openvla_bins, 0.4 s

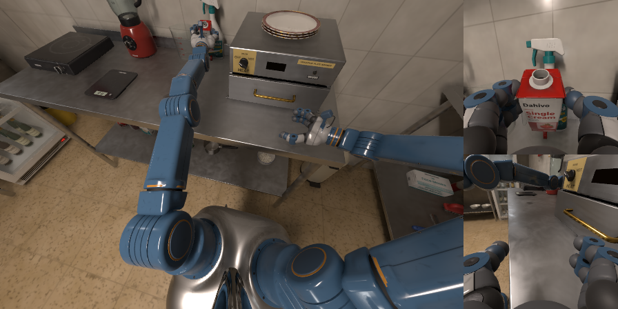R 212 -102 540, -81 -36 46, 56 -71 43, 85, tips 0 -55 116, 15 53 117, -15 53 117. L -127 -579 733, 4 -91 40, 100 4 -2, 48, tips 0 37 116, 16 -34 117, -15 -34 117. Camera 495, 0 -52 -85

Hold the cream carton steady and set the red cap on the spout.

128 128 128 128 128 128 191 128 128 128 128 128 128 128 128 128 128 140 154 129 128 128 74 128 128 128 128 128 128 128 128 128
